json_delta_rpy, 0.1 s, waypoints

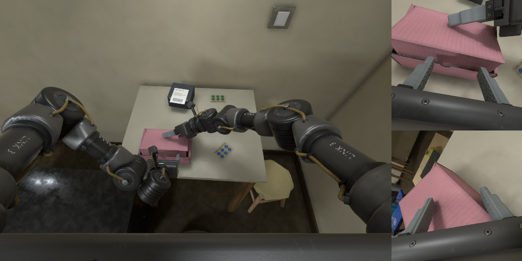R 589 106 81, 15 79 -59, 70 -50 -51, 78. L 455 113 101, 76 -4 -64, -5 -100 0, 75. Base. Head 0 56. Camera 121 0 789, 56 0 -83, 0 -100 0

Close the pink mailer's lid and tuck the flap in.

{"right": {"position": {"x": -2.2, "y": -0.8, "z": -3.6}, "rotation": {"roll": -0.6, "pitch": -0.3, "yaw": 0.4}}, "left": {"position": {"x": -4.8, "y": 0.0, "z": 0.8}, "rotation": {"roll": 0.1, "pitch": 0.0, "yaw": 0.0}}, "base": {"forward": 0.1, "left": 0.0, "turn_left": -0.1}, "head": {"pan": 0.4, "tilt": -0.9}}
